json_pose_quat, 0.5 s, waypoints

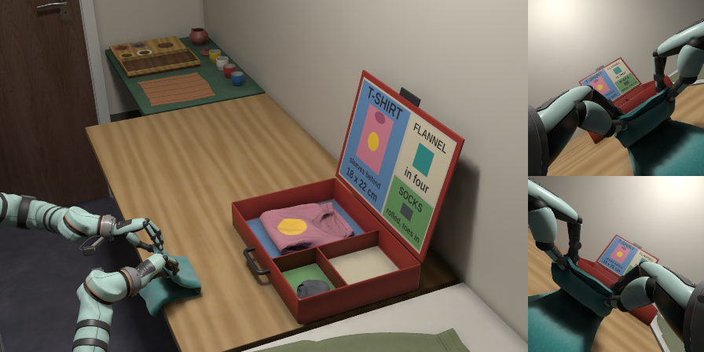R 613 -51 868, 58 37 -72, 76 7 65, 0, tips 12 29 105, 19 41 105, 4 42 106. L 610 41 875, 59 -37 -72, -76 7 -65, 0, tips 13 -29 105, 18 -41 105, 3 -38 106. Base. Camera 352 -1330 1882, 31 80 -51, 93 -38 -2
{"right": {"position": [0.613, -0.051, 0.868], "rotation": [0.117, 0.584, 0.721, 0.354], "gripper": 0.000, "thumb": [0.012, 0.029, 0.105], "index": [0.019, 0.041, 0.105], "middle": [0.004, 0.042, 0.106]}, "left": {"position": [0.610, 0.041, 0.875], "rotation": [0.120, -0.583, 0.721, -0.355], "gripper": 0.000, "thumb": [0.013, -0.029, 0.105], "index": [0.018, -0.041, 0.105], "middle": [0.003, -0.038, 0.106]}, "base": [0.000, 0.000, 0.000]}

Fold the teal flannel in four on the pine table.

{"right": {"position": [0.610, -0.051, 0.864], "rotation": [0.124, 0.579, 0.722, 0.359], "thumb": [0.019, 0.070, 0.081], "index": [0.013, 0.015, 0.088], "middle": [0.005, 0.027, 0.097]}, "left": {"position": [0.606, 0.042, 0.871], "rotation": [0.126, -0.581, 0.719, -0.359], "thumb": [0.019, -0.069, 0.081], "index": [0.014, -0.014, 0.088], "middle": [0.005, -0.025, 0.097]}}
